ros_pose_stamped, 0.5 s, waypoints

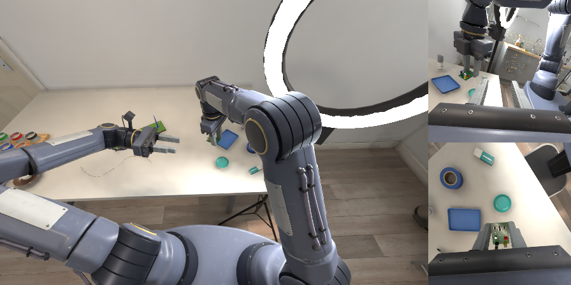R 479 41 138, -8 -12 -99, -91 41 2, 34. L 386 179 205, 1 -99 -12, -97 -4 24, 45. Camera 48 9 671, 61 6 -79, 10 -100 0
right_pose: {position: {x: 0.4788, y: 0.0407, z: 0.1376}, orientation: {x: 0.543, y: -0.837, z: 0.029, w: 0.067}}
right_gripper: {position: 0.0340}
left_pose: {position: {x: 0.3860, y: 0.1787, z: 0.2047}, orientation: {x: 0.591, y: -0.457, z: 0.412, w: 0.522}}
left_gripper: {position: 0.0448}

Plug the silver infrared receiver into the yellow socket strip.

right_pose: {position: {x: 0.5681, y: -0.0066, z: 0.0669}, orientation: {x: 0.417, y: -0.909, z: 0.002, w: -0.002}}
right_gripper: {position: 0.0247}
left_pose: {position: {x: 0.3859, y: 0.1785, z: 0.2048}, orientation: {x: 0.591, y: -0.458, z: 0.413, w: 0.521}}
